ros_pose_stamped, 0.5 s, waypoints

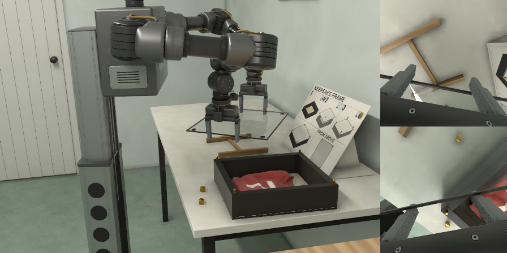R 342 1 154, 3 7 -100, 92 -38 0, 96. L 487 349 157, -3 -8 -100, 92 -38 0, 96. Base. Camera 298 -1426 639, -5 95 -29, 100 4 -4
right_pose: {position: {x: 0.3422, y: 0.0012, z: 0.1543}, orientation: {x: -0.831, y: -0.555, z: -0.034, w: 0.022}}
right_gripper: {position: 0.0964}
left_pose: {position: {x: 0.4868, y: 0.3495, z: 0.1571}, orientation: {x: 0.830, y: 0.556, z: -0.034, w: 0.023}}
left_gripper: {position: 0.0961}
base: {forward: 0.0000, left: 0.0000, turn_left: 0.000}

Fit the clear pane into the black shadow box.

right_pose: {position: {x: 0.3435, y: 0.0095, z: 0.1571}, orientation: {x: -0.830, y: -0.556, z: -0.042, w: 0.032}}
right_gripper: {position: 0.0962}
left_pose: {position: {x: 0.4852, y: 0.3417, z: 0.1581}, orientation: {x: 0.829, y: 0.556, z: -0.040, w: 0.034}}
base: {forward: 0.0000, left: 0.0000, turn_left: -0.047}
